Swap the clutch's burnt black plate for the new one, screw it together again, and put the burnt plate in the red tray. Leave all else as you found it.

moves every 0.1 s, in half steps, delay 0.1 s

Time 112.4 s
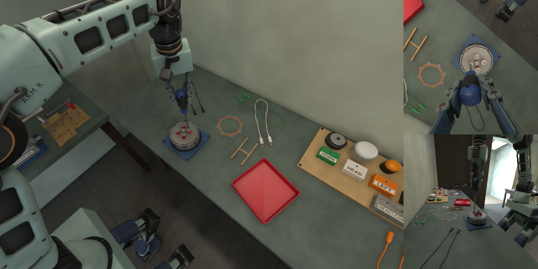C557 R475605354499600502402499479031e429533278

R499502498
R501504497502502499500
R502504499
R500504500
R500508500
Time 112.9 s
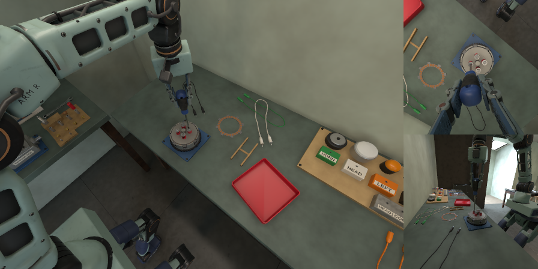C557 R475606353499600503402500480031e429532278

R500508500
hold
hold
R500508500499452498500
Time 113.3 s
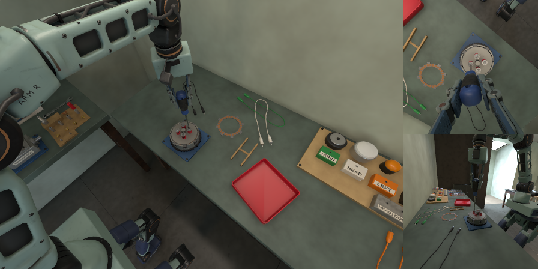C557 R475607353499600503402500480031e429532278

R500510500499404498500
R500512500498386501500e524506496
R503512501498386501500e527508496
R502510499498386501500
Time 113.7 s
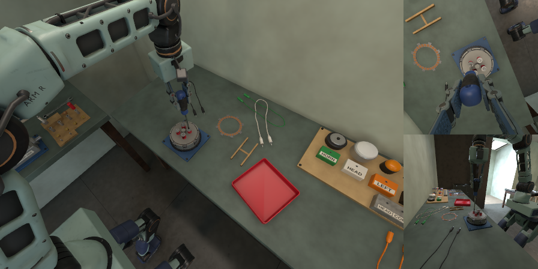C557 R475607354499600502428500431031e432533277

R500508500498384501500
R500508500500382500500
R501508497500384500500
R501508497498386501500
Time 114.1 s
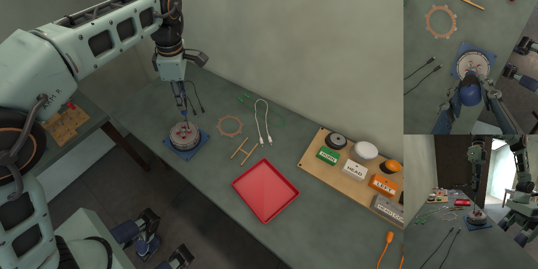C557 R475607354498600500505500400031e435534276

R502508499498386501500
R502508499498384501500
R501508497498384501500
R502508496498386501500
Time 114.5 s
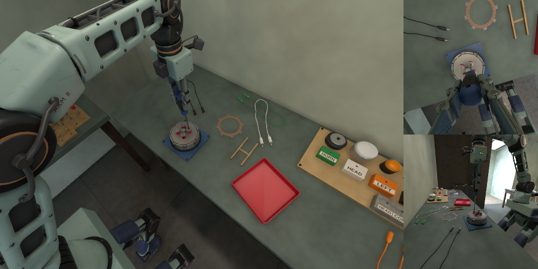C557 R474607354499600498579500439031e438535276

R502508496500384500500
R503508498498384501500e520506491
R503508498497384499500e523508491
R503508498499386498500
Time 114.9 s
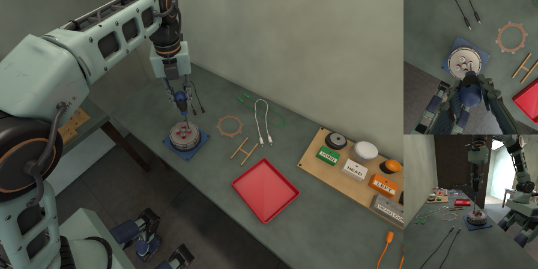C557 R474607353500600498600500509031e442535274

R503506498500384500500
R504506499498384501500
R504506499498384501500
R503506498500384500500
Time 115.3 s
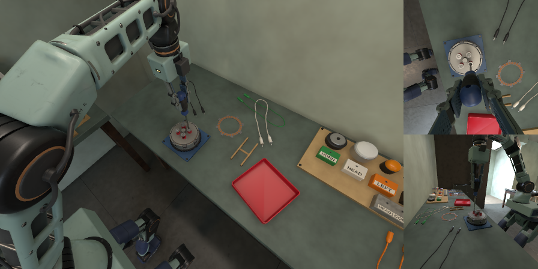C557 R475607353502600499550500587031e445536271

R503504498500394500500
R502498499499434498500
R502490499499484498500
R501488497499544498500
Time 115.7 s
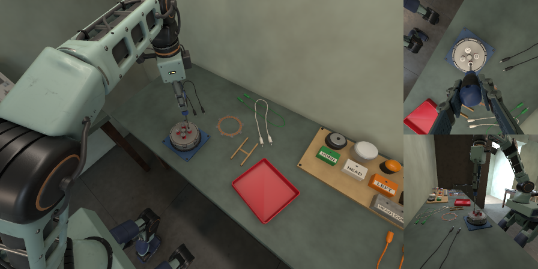C557 R475607353502600501481500598031e449537269

R500494500499594498500
R498500501499614498500e486498515
R498500501500618500500
R497498499500618500500
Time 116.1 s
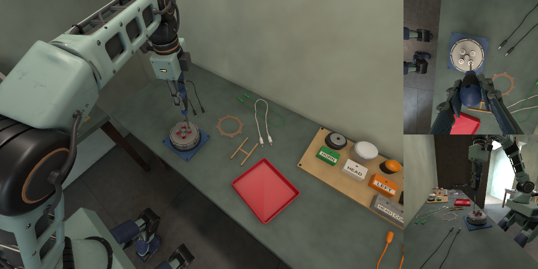C557 R475606353503600498537500593031e446536271

R498498501500618500500
R498500501499618498500
R500500500499618498500
R498498501499620498500
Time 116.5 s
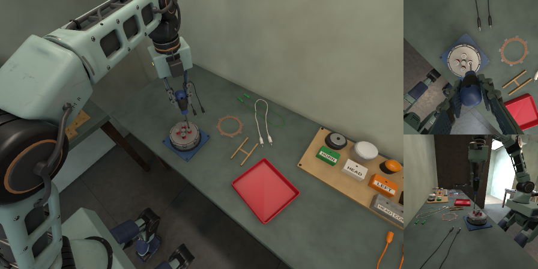C557 R475606353501600497596500530031e442535274

R499498503500618500500
R501498502500618500500
R500500500499620498500
R500500500499618498500
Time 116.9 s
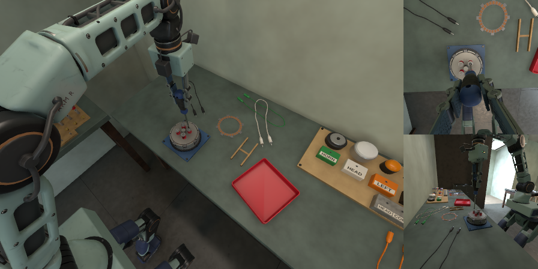C557 R475605353498600498583500444031e439535276

R500500500499620498500e490496500
R501498502499620498500
R501498502502618499500
R500498500502616499500
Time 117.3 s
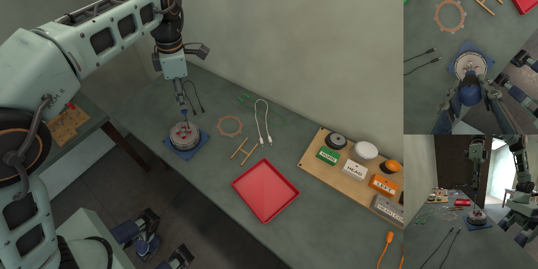C557 R475605353498600499507499400031e436534277

R499498498499618498500
R501500502499620498500
R501500502499618498500
R502498499500600500500
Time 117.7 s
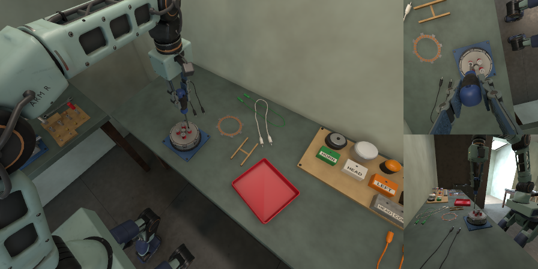C557 R475605354499600501427500432031e432533277

R501500497500578500500
R499510498500544500500
R500518500
R501514502
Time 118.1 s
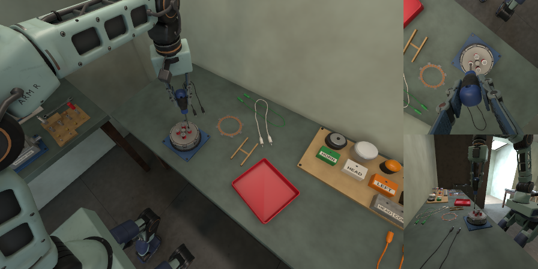C557 R475606353499600502401500483031e429532278

hold
hold
R500506500499452498500
R500506500500404500500
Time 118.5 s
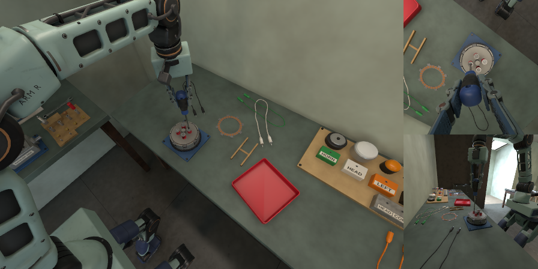C557 R475607354500600503402500480031e429532278

R500506500498384501500
R502506499498384501500
R502506499500384500500e525506495
R502506499500382500500
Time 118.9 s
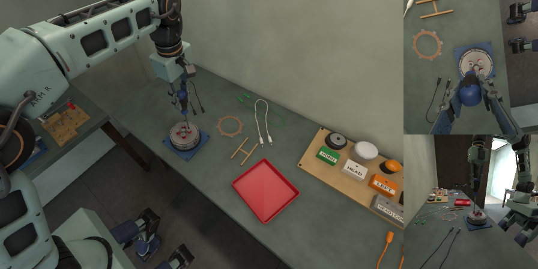C557 R475607354498600501449500414031e432533277

R502506499498382501500
R502506499498384501500
R501506497500384500500
R501506497500382500500
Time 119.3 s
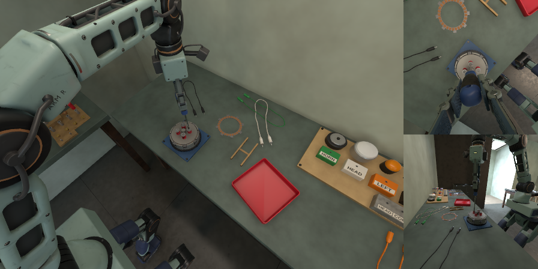C557 R474607354498600499522500403031e436534277

R502506499498382501500
R502506499498384501500
R503506498498384501500
R502506496500384500500
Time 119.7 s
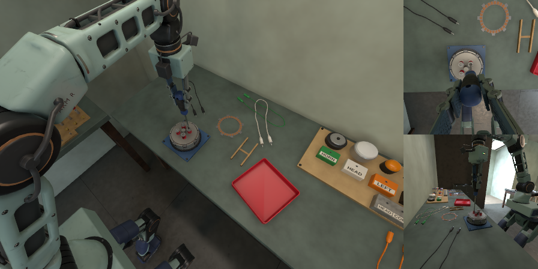C557 R474607354499600498594500465031e439535276

R503506498500384500500
R503506498498382501500e524506488
R502506499498382501500
R503506498500382500500
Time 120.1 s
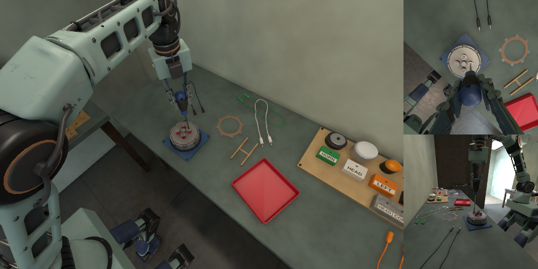C557 R474607353501600498588500548031e442536273

R503506498500382500500
R504506499498382501500
R504506499498382501500
R503504498500390500500
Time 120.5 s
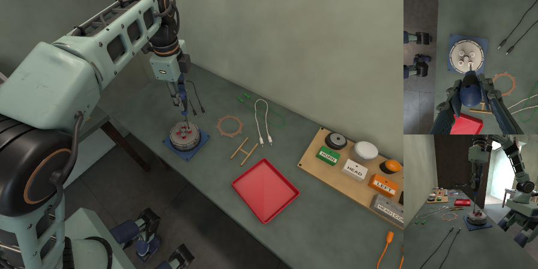C557 R475607353502600499520500598031e446536271

R502498499500430500500
R502490499498482501500
R502488499497544499500
R497492499499594498500e485496510
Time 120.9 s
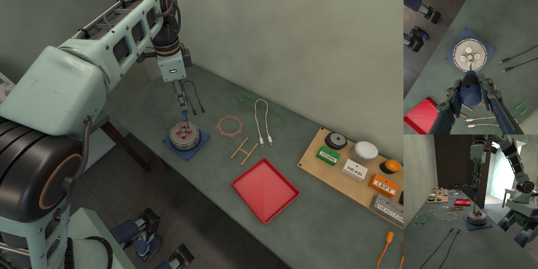C557 R475606353502600500486500599031e449537269

R497498499501614497500
R500500500499620498500
R498498501500620500500
R498498501499618498500
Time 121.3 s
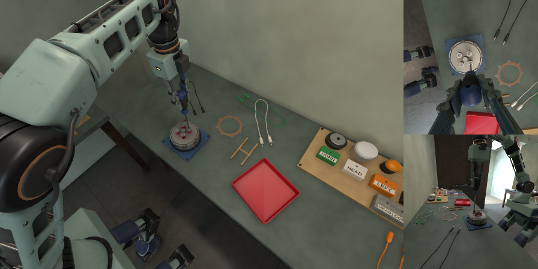C557 R475605353502600498565500576031e445536272

R500498500499618498500
R500500500499618498500
R498500501500618500500
R498500501500620500500
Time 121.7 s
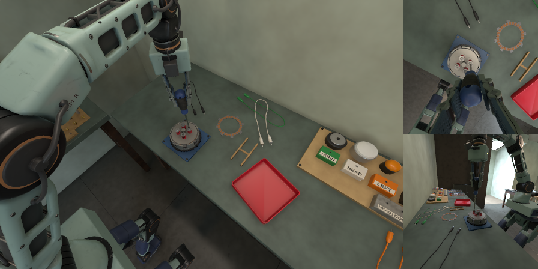C557 R475605353500600497600500497031e441535275

R501498502499620498500
R501498502499620498500e490498502
R498500501501620497500
R500500500501618497500
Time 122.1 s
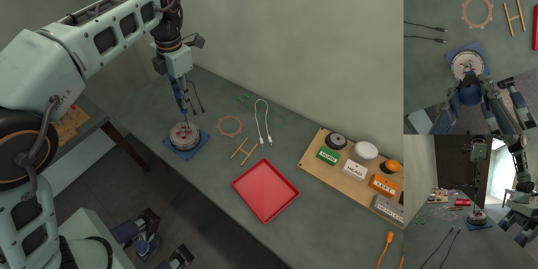C557 R475605354498600498568499427031e438535276

R500498500500620500500
R501498502500620500500
R501500502500620500500
R500500500499618498500
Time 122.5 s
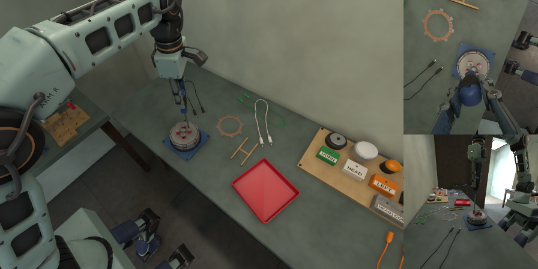C557 R475605354498600501475500403031e434534277

R502500499499620498500
R500498500499614498500
R500498500500600500500
R502500499499578498500
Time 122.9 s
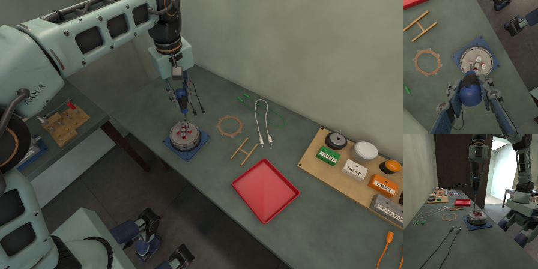C557 R475605354499600502410500457031e430533278

R502510499499546498500
R498518501
R500512500
R501504497
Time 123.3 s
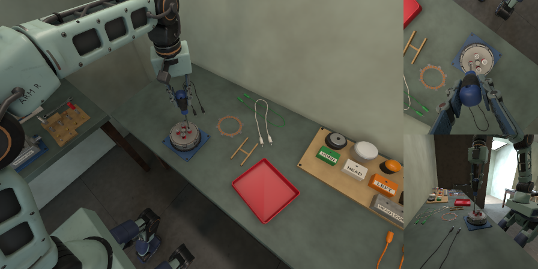C557 R475607354500600502401500484031e429532278

R501504497500500500500
R500504500
R500504500500492500500
R500504500498452501500e515502497
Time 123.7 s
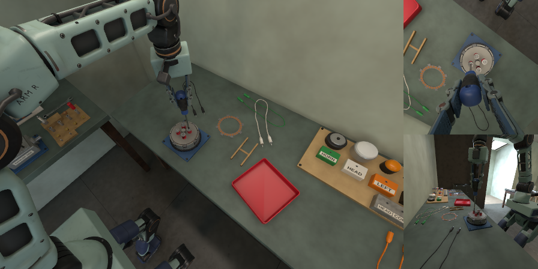C557 R475607353500600502401500484031e429532278

R500506500498408501500
R500506500498386501500
R500506500499384503500
R500506500498384501500
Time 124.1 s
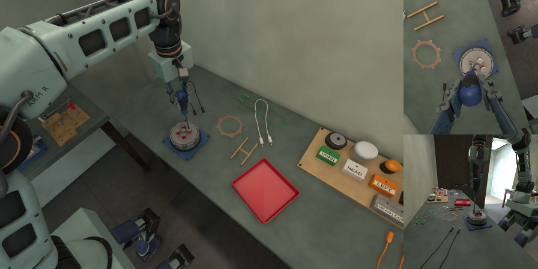C557 R475607354499600502432500426031e432532277

R500506500498382501500
R501506497498382501500
R501506497499382503500
R501506497498384501500
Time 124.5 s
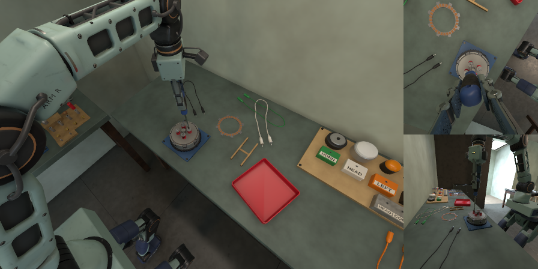C557 R474607354498600500512500401031e435534277

R501506497498382501500
R501506497498384501500e523508494
R503506498498384501500
R503506498498382501500
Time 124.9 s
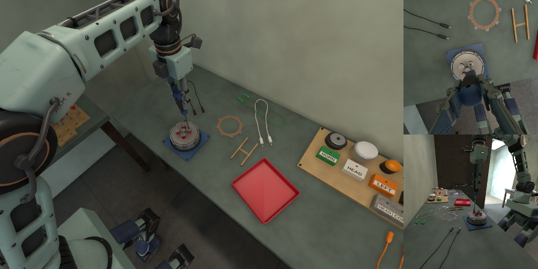C557 R474607354499600498583500445031e438535275

R503506498498382501500
R503506498500382500500
R503506498500384500500
R502506499500384500500
